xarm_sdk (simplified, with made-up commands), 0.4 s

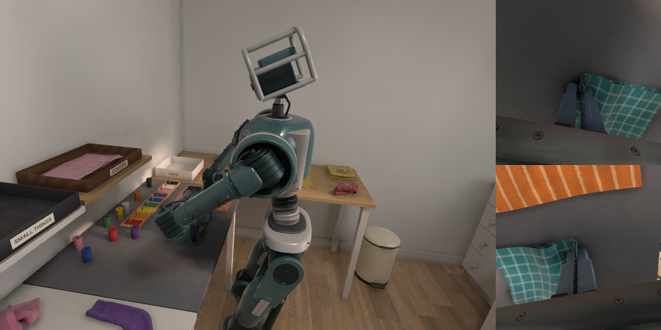R 311 -236 14, 1 1 -100, -100 0 -1, 2. L 324 -43 14, 0 0 -100, 100 -1 0, 8. Base. Camera 19 927 732, 10 -93 -35, -99 -13 6
right.set_servo_cartesian([310.7, -236.1, 14.1, -179.4, 0.3, -89.8])
right.set_gripper_position(16)
left.set_servo_cartesian([323.9, -42.5, 14.2, -179.8, 0.3, 89.7])
left.set_gripper_position(59)
base.move(0.0, 0.0, 0.0)

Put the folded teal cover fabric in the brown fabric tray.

right.set_servo_cartesian([315.4, -236.3, 28.7, -179.2, 0.3, -89.8])
right.set_gripper_position(0)
left.set_servo_cartesian([328.1, -41.4, 28.3, -179.9, 0.2, 89.7])
left.set_gripper_position(57)
base.move(-0.2, 0.0, 0.0)
